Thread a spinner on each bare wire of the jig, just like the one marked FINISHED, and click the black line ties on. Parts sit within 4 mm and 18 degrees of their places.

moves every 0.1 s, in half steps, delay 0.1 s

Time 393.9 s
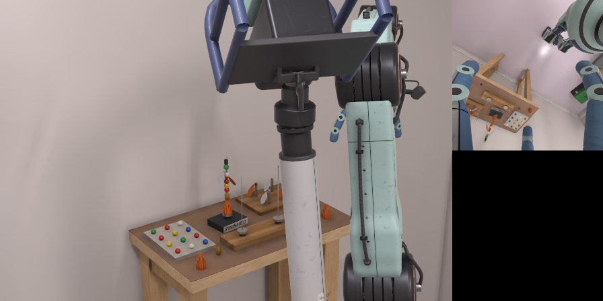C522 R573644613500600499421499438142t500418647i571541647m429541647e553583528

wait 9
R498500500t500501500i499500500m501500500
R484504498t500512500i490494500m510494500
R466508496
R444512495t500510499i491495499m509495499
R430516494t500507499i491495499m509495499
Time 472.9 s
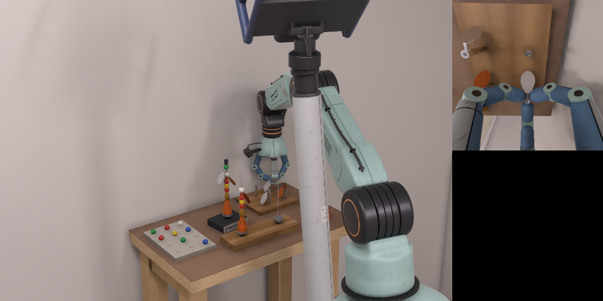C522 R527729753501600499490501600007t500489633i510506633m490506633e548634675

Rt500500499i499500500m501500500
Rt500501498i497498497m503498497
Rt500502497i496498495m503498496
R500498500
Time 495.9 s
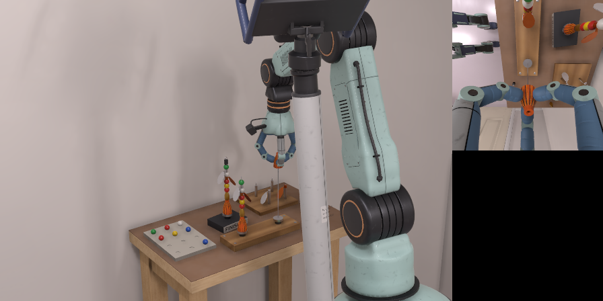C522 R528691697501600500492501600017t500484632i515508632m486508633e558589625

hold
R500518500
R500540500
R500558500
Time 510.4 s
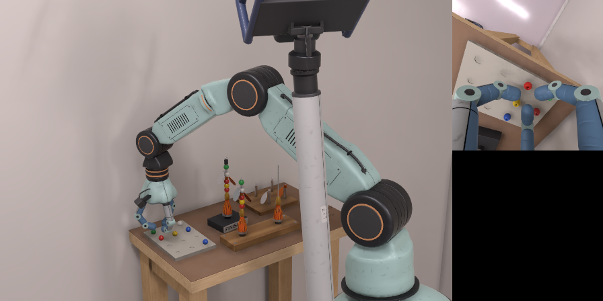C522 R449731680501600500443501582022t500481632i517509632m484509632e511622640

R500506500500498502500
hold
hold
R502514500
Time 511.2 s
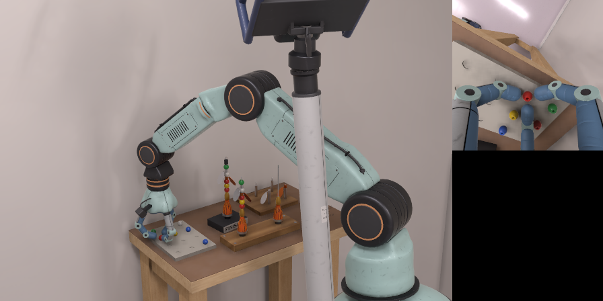C522 R449737680501600500443501582022t500481632i517509632m484509632e510625642

hold
hold
Rt500505500i496498500m504498500
hold
Ri496498500m504498500
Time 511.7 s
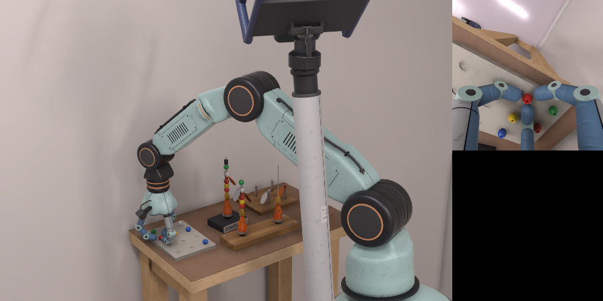C522 R449738680501600500443501582016t500485632i514508633m486508632e510625642

Rt500504500i496498500m504498500
Ri496498500m504498500
Rt500501500i496498500m504498500
R500502500t500500499i498499498m502499498
Rt500502498i496498496m504498496
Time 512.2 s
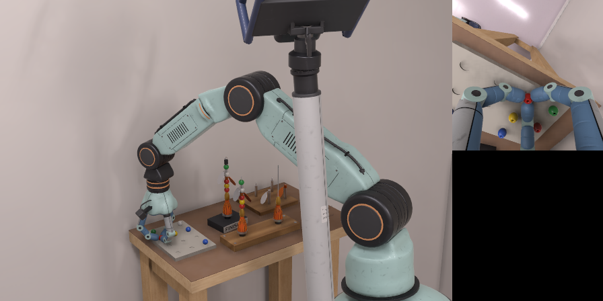C522 R449738680500600500443501582010t500487633i511507633m489506633e510625642

R500498500i496498496
R500480500
R502458500i497498498m503498498
R508434501
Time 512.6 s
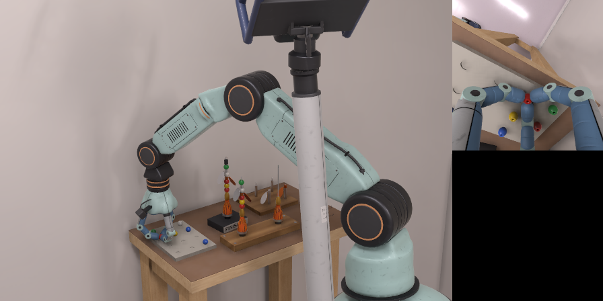C522 R449735680501600500443501582009t500487632i511506632m489506632e511623641

R515414505
R529406507
R543404508
R557410510
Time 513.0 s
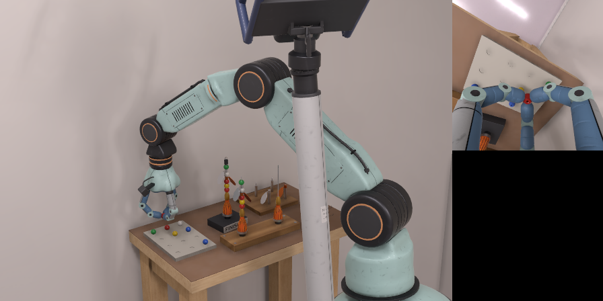C522 R454717682500600500443500582009t500487632i511506632m489506632e520612637

R569416514
R578426516
R584434517
R590444518
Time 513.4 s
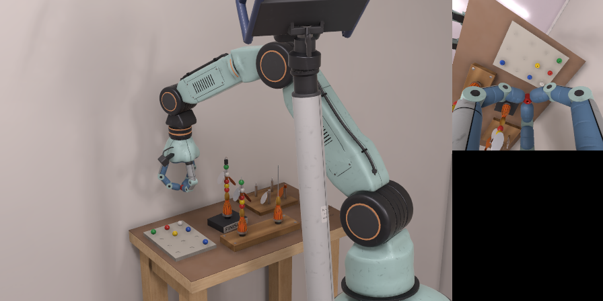C522 R469699685500600500443500582009t500487632i511506632m489506632e533601633

R594452519
R598458522
R602464522
R604472521
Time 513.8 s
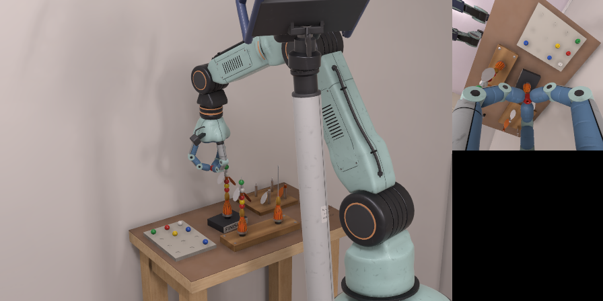C522 R490689689500600500443500582009t500487632i511506632m489506632e546593629

R604478521
R604486521
R604492523
R592502521
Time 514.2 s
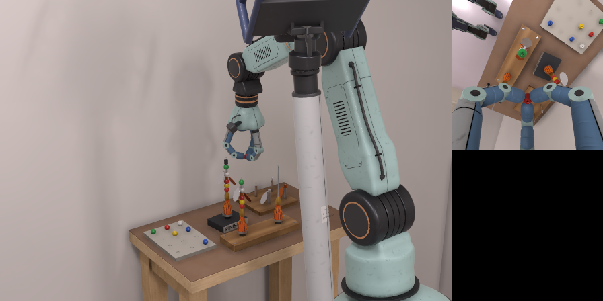C522 R513685694500600499443500582009t500487632i511506632m489506632e556589624

R576510516
R551518511
R530520505
R512514502
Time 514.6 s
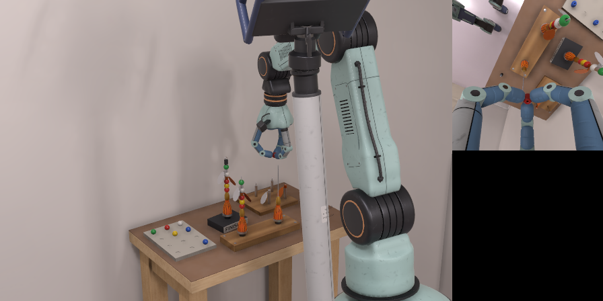C522 R527687697500600499443501582009t500487632i511506632m489506632e558588624

hold
hold
hold
R500502500
R500508500
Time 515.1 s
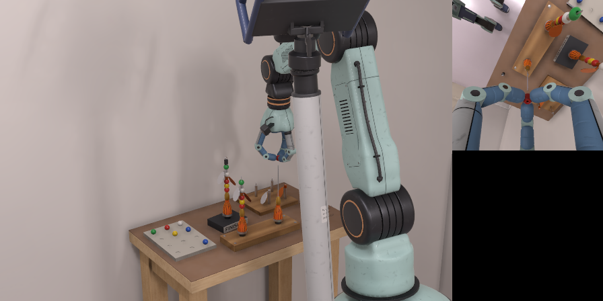C522 R528688697500600499443501582009t500487632i511506632m489506632e558588624

R500512500
R500512500
R500510500
R500510500
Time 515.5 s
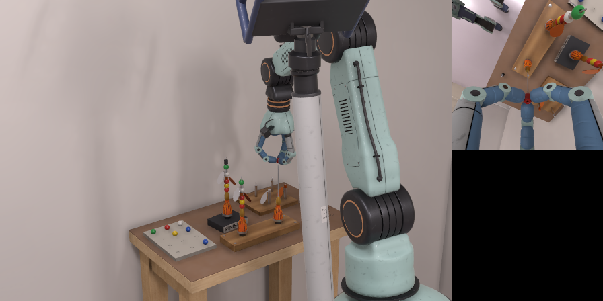C522 R528690697500600499443501582009t500487632i511506632m489506632e558589625

R500512500
R498512500
R498510500
R500506500
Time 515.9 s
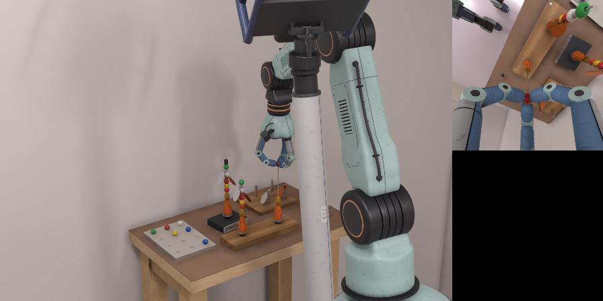C522 R528693697500600499443501582009t500487632i511506632m489506632e557589626

hold
hold
R500502500
R500516500
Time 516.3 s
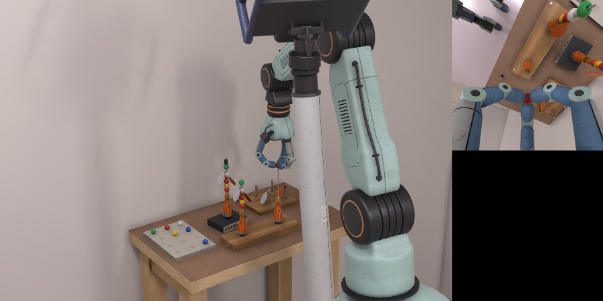C522 R528693697500600499443501582009t500487632i511506632m489506632e557589626

R500534500
R500550500
R500558500
R500556500t500503498m503499499
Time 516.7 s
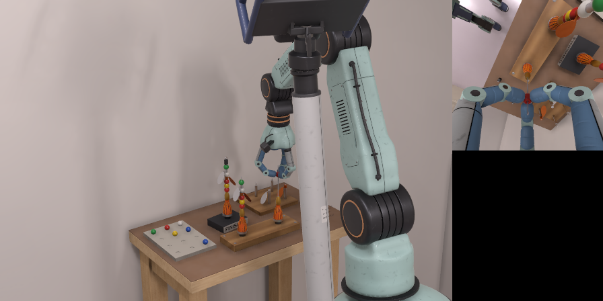C522 R528703697500600499443501582009t500487632i511506632m489506632e556591630

R500548500
R500534500
R500522500
hold
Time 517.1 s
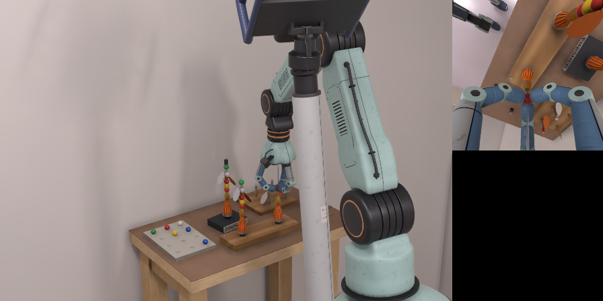C522 R528711697500600499443501582009t500487631i511506632m489506632e554593634

R500502500
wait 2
Rt500501499i499499499m502499499
Rt500501500i499500500m501500500
Rt500498500i502501500m498501500
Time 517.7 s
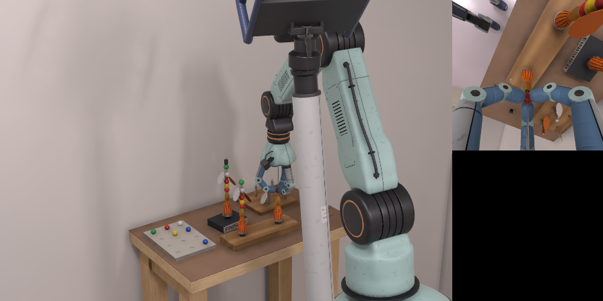C522 R528712697500600499443501582010t500487632i512506632m489506632e554593634

Rt500496500i504502500m496502500
Rt500495500m496502500
Ri503502500m496502500
hold
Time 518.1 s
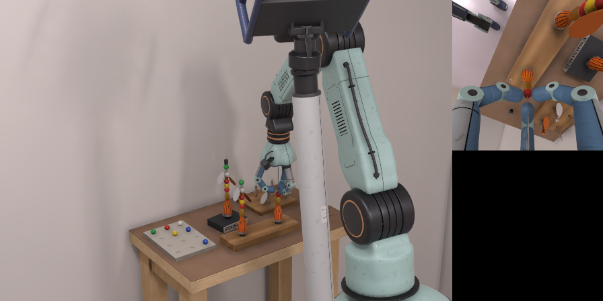C522 R528711697500600499443501582018t500483632i515508632m485508633e554593634

hold
R500490500t500499501
R500470500
R500444500
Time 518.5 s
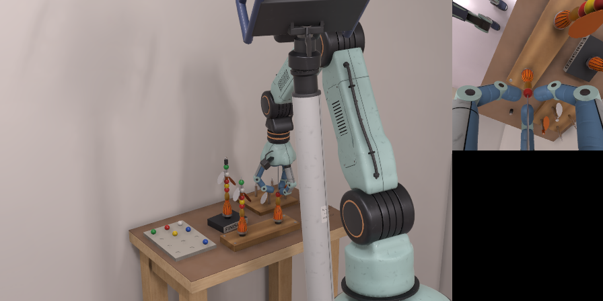C522 R528710697500600499443501582021t500481632i516509632m483509633e554593633

R500422500
R490414498
R470412497
R441426491
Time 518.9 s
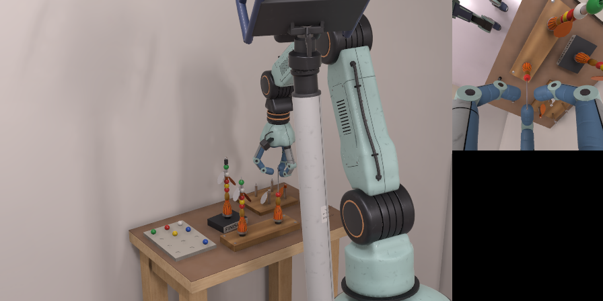C522 R526693697500600500443500582022t500481633i516509632m483509633e557589625

R415452487
R399476486
R391490486
R391502484
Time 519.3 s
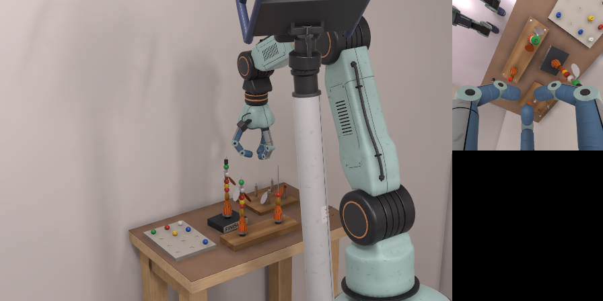C522 R508684694501600500443501582022t500481633i516509632m483509633e551591627

R393514483
R397526483
R401538486
R404550489
